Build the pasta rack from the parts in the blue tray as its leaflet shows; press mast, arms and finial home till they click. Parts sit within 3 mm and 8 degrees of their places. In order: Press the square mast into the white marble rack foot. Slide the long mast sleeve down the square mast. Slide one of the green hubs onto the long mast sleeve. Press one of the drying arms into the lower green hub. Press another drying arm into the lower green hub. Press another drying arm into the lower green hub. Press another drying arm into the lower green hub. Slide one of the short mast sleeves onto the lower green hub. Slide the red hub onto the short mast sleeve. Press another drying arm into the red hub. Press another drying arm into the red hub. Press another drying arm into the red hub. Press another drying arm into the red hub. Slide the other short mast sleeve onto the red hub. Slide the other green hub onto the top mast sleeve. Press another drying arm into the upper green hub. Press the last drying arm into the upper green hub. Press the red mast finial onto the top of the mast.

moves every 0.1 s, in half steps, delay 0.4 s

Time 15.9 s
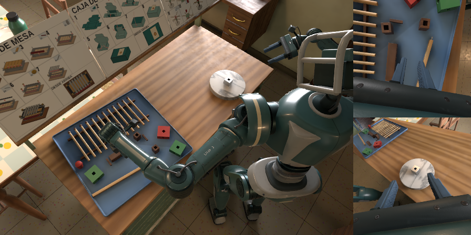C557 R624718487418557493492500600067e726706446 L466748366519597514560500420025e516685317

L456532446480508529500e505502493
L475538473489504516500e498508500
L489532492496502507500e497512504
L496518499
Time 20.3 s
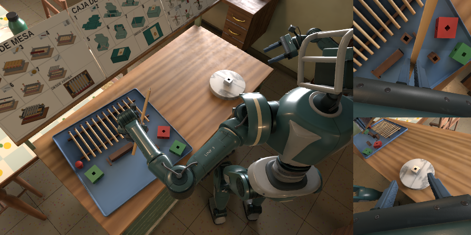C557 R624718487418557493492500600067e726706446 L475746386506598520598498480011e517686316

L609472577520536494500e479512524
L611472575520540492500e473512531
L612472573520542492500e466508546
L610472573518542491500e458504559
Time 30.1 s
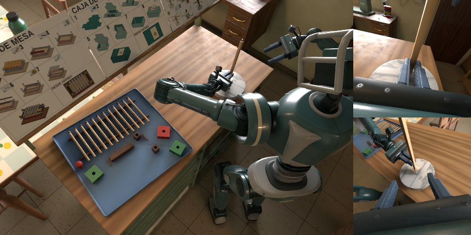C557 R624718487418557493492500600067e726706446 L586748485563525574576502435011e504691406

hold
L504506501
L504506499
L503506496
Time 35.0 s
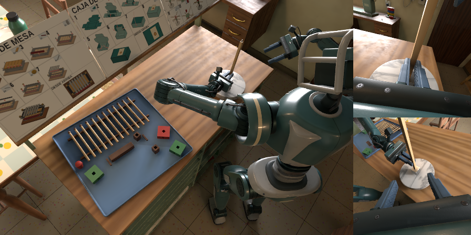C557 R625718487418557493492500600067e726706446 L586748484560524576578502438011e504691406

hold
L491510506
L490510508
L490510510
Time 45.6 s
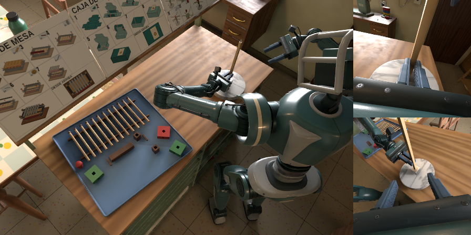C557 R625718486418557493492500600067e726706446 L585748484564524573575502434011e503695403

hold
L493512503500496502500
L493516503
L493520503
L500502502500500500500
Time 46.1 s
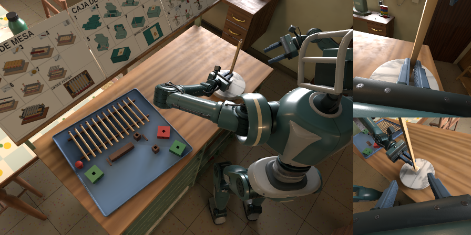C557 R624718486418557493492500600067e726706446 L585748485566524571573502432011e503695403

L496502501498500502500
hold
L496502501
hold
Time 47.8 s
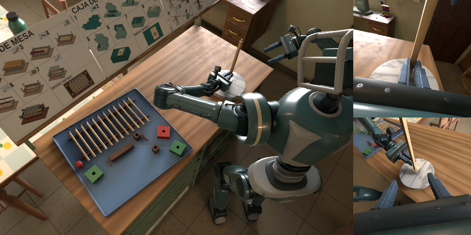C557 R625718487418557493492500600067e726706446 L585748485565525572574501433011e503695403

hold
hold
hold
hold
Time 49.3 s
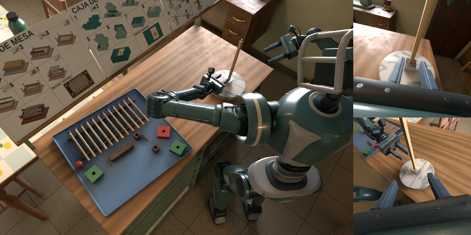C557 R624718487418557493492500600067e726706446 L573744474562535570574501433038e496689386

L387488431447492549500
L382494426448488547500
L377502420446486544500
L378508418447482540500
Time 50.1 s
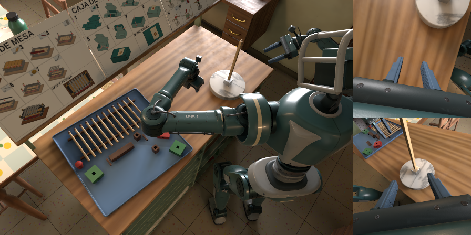C557 R624718487418557493492500600067e726706446 L535738450519594527577503436040e494682366

Re500500500 L396516406465504522500e506510460
L399516402469510520500e510512451
L403518403474514519500e513510445
L405520402474518517500e516506442
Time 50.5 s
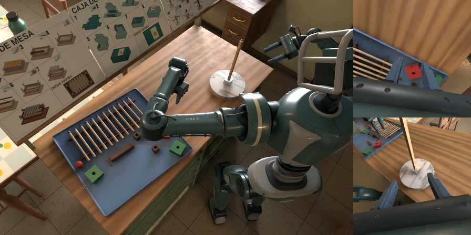C557 R624718487418557493492500600067e726706446 L508741430492599491584502445040e495682362

L407520402476520516500
L407518404478520516500
L407518404480520518500
L410520409482520519500
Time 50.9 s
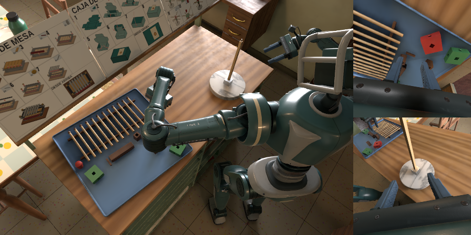C557 R624718487418557493492500600067e726706446 L490744412479594473581501442040e497683352

L423528424485518515500e515490464
L442536442489514512500e508496481
L466542467493508507500e501498496
L485538485497504504500e495498507
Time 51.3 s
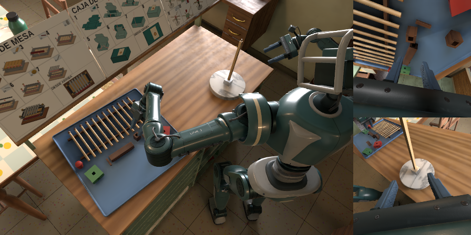C557 R624718487418557493492500600067e726706446 L471748392464586462573500431040e501683340

L496524499e495500507
Le498500502
hold
hold
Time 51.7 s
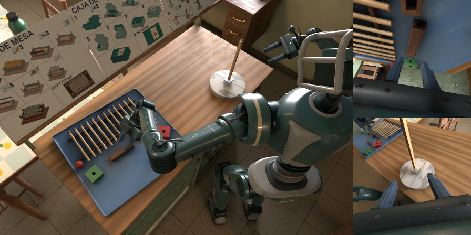C557 R624718487418557493492500600067e726706446 L456755376452577458565499424040e503681335

L500514500
L498530502
L498540502500498500500
L500542502
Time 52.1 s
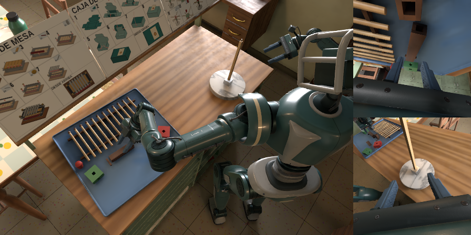C557 R624718487418557493492500600067e726706446 L455758376451577459564500423040e502681336

L500538500
L500532502e494508519
L500518500e498508508
hold
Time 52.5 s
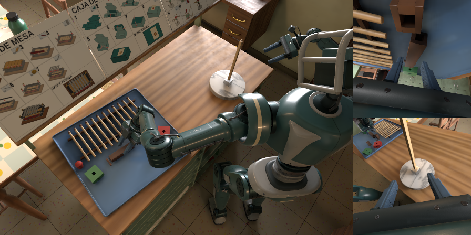C557 R624718487418557493492500600067e726706446 L455764376451577458565500424040e501681339

hold
L500500500500500500460
hold
hold
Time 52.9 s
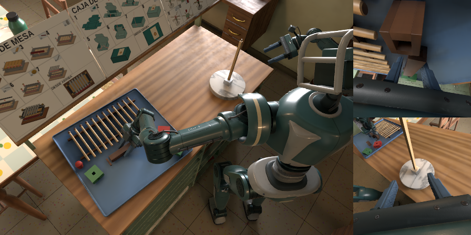C557 R624718487418557493492500600067e726706446 L455769377451577458565500424040e499683343

hold
hold
hold
hold
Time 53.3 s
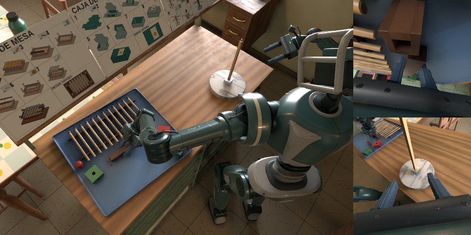C557 R624718487418557493492500600067e726706446 L455769377451577458565500424027e500683343

hold
L500484500
L500464502
L505436505500502498500
L514416513503506495500
L535414529509514487500e522498453
L557424550514522480500e520506461
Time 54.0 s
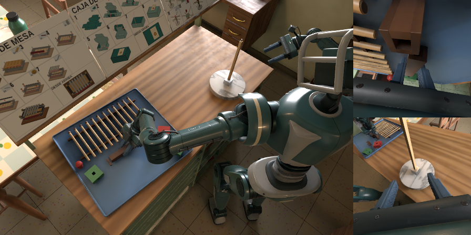C557 R624718487418557493492500600067e726706446 L455768377451577458565500424025e500682342

L580436569518528471500e513508474
L592444580520532463500e506510489
L600448583518534461500e497510504
L602448582516530460500e488510520
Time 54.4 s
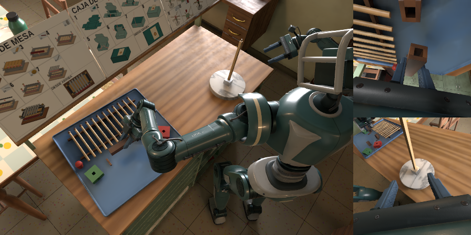C557 R624718487418557493492500600067e726706446 L458753380453580463561499421025e504681334

L604446582514522462500e478510536
L604444580511514464500e474508550
L602444580511502465500e471504564
L602442580511490467500e470498569
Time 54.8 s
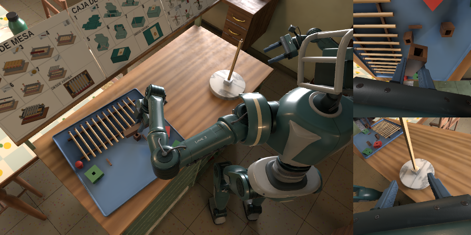C557 R624718487418557493492500600067e726706446 L476741395467593484542499409025e505683331

L601442577510478471500
L601442577509468473500
L600440579509458477500
L600438579510450480500
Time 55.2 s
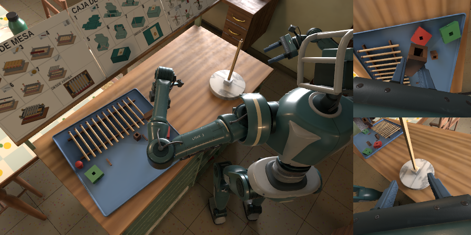C557 R624718487418557493492500600067e726706446 L497729411490599495532499405025e501684340

L598438579512446482500
L597440578514446482500
L596440580515446485500
L594438580517448485500e506466583
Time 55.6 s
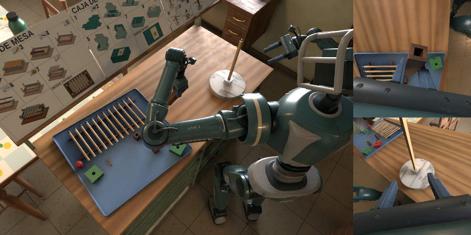C557 R624718487418557493492500600067e726706446 L517717427508600502551498414025e496682356

L592438580519458485500
L592436580523470486500
L592434580527484487500
L592430580531496486500
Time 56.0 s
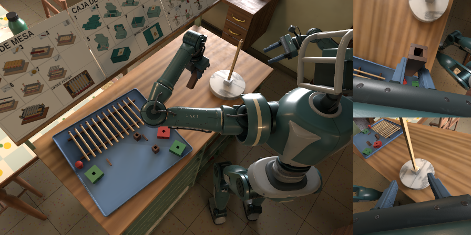C557 R624718487418557493492500600067e726706446 L537705444516597517579497439025e494678374

L593428578534510484500
L593426578536520483500e526474554
L589428575538528481500
L582434567536530481500
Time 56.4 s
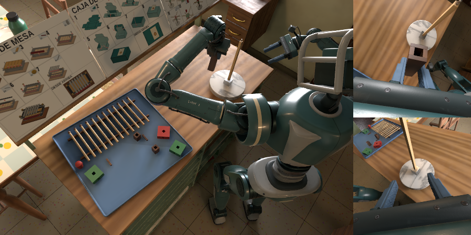C557 R624718487418557493492500600067e726706446 L556691460520591535591497458025e498670391

L567452552528526483500
L547474538521518488500
L526502524514512493500
L512520511
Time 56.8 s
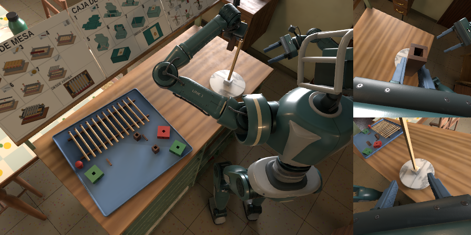C557 R624718487418557493492500600067e726706446 L575676476535577553585498447025e504665404

L504520503
hold
hold
hold
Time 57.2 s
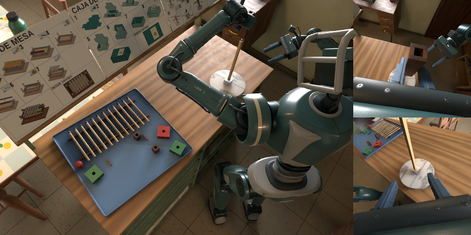C557 R624718487418557493492500600067e726706446 L586670485549565558576500435025e507666410

L498502502
L498506502
L498510502502500498500
L498512500
L498512500
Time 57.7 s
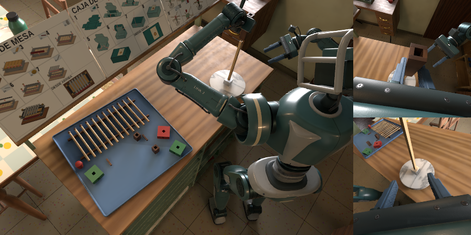C557 R624718487418557493492500600067e726706446 L587673485550564558576500435025e506667410

L498510500
L500510500
L500512500
L500512500
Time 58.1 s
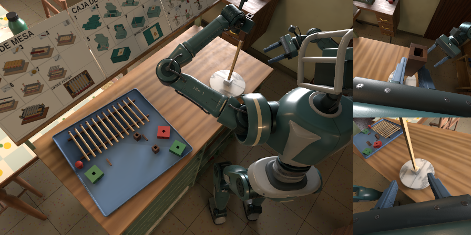C557 R624718487418557493492500600067e726706446 L586675485550563559576500435025e506668409

L500512500
L500512500
L500512500
L500508500
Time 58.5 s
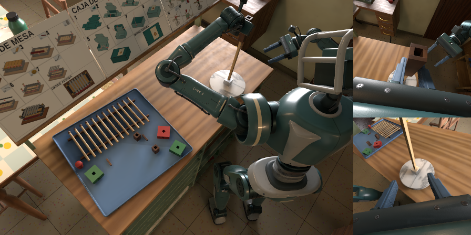C557 R624718487418557493492500600067e726706446 L586677485550563559576500435025e505669409

hold
hold
hold
L498514500
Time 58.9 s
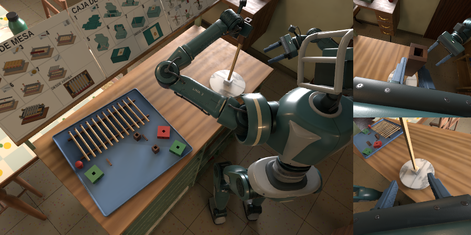C557 R624718487418557493492500600067e726706446 L586679485550563559576500435025e505670408

L498534500
L500558500
L500574500e489522485
L500586500
L500588500
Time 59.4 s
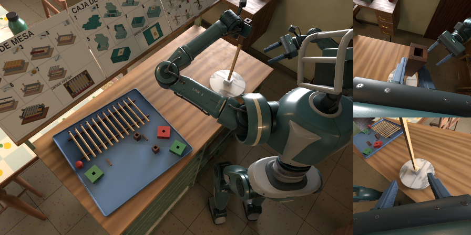C557 R624718487418557493492500600067e726706446 L586681485550563559576500435025e505671408

L500590500
L498590500
L498590500
L500590500
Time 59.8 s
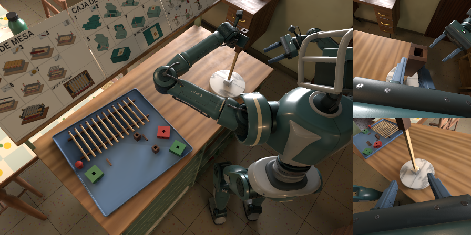C557 R624718487418557493492500600067e726706446 L586695485550563559576500435025e503676406

L500590500e502526500
L500588502
L498586502
L498580502
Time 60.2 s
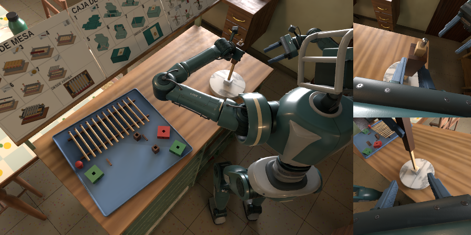C557 R624718487418557493492500600067e726706446 L586711485550563559576500435025e502683405

L498564502
L500546502
L500528502
L500518502
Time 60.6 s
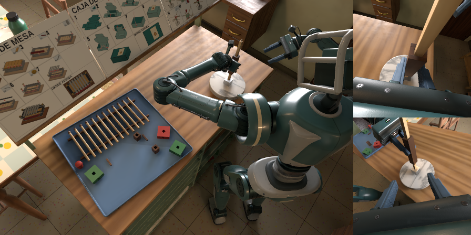C557 R624718487418557493492500600067e726706446 L586732485550564559576501435025e503689405

hold
hold
hold
L498500502500500500513
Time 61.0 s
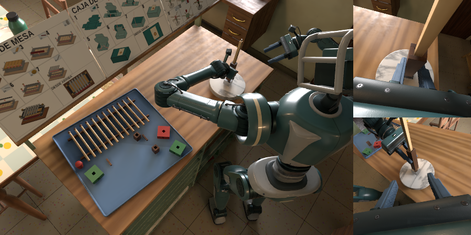C557 R624718487418557493492500600067e726706446 L586742485550564559576501435025e503694405

hold
L500498500
hold
hold
hold
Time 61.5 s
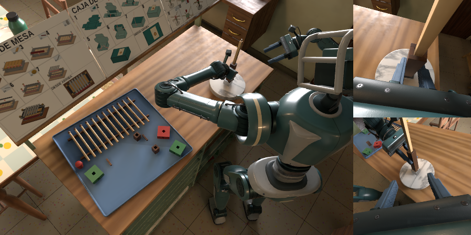C557 R624718487418557493492500600067e726706446 L586743486550564559576501435028e504694405

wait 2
L494490491
L482478478
L467464461
L454456444500504500526
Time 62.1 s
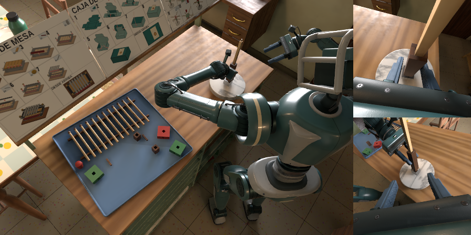C557 R624718487418557493492500600067e726706446 L586743486550564559576501435038e503694405

L442462421498514502500
L436472404495522503500
L431480395495528505500
L432484393497530505500
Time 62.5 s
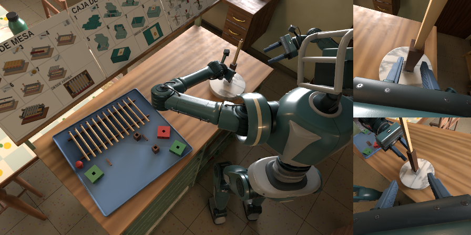C557 R624718487418557493492500600067e726706446 L582739481550564559576501435038e501692399

L431486395497532504500
L430490392497534504500
L427492394500536502500e520488392
L425498393500536500500
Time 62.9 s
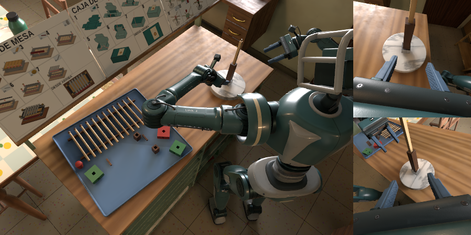C557 R624718487418557493492500600067e726706446 L568732460556567549565501424064e495684376

L425502395500538498500
L425510393501540496500
L427520394501546496500
L428530390500552498500e513502474
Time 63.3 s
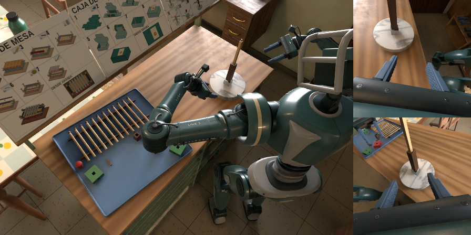C557 R624718487418557493492500600067e726706446 L553730438565568534545502411064e497679351

L432544391498558500500e504504493
L436554391496562499500
L440562392496566501500
L443568399498566502500
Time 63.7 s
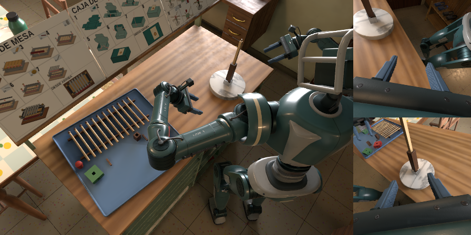C557 R624718487418557493492500600067e726706446 L538732416573567515517503402064e502678336

L453570417498556502500
L465568440498540502500
L480558465498524502500
L491544484
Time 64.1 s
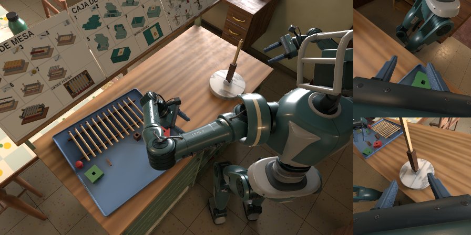C557 R624718487418557493492500600067e726706446 L526743394572567482474502403064e502678336

L497524495
hold
L500502500500500502500
hold
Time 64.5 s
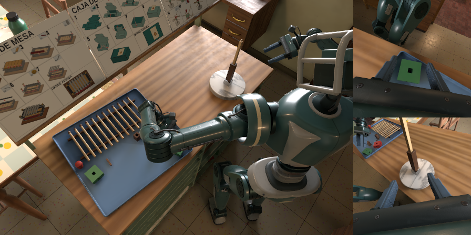C557 R624718487418557493492500600067e726706446 L520755383566566465452501412064e500679342

L500502500
L498512502
L495524503
L495534503
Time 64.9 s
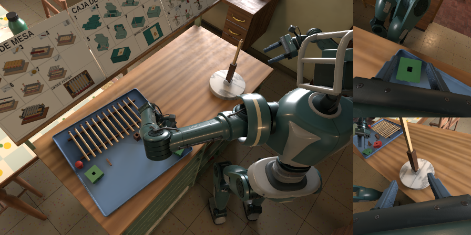C557 R624718487418557493492500600067e726706446 L520758383565567464451500413064e499679344

L496538501
L498536500
L498528500
L500516500
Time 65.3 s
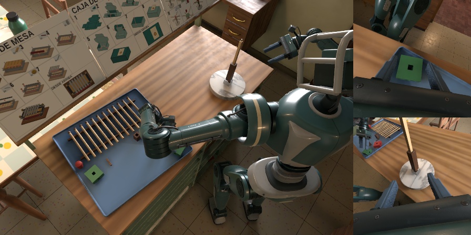C557 R624718487418557493492500600067e726706446 L519761383565567464451500413064e499679345

L500506500
hold
L500500500500500502460
L500500500500500500460
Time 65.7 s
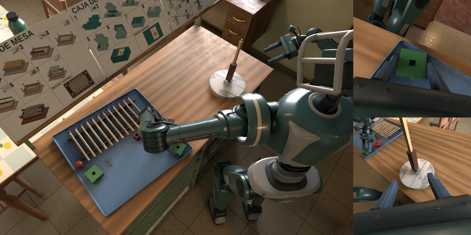C557 R624718487418557493492500600067e726706446 L518768383565567463451500413064e497681350

L500500500500500500460
L500500500500500500490
L500500500500500500490
L500500500500500500490
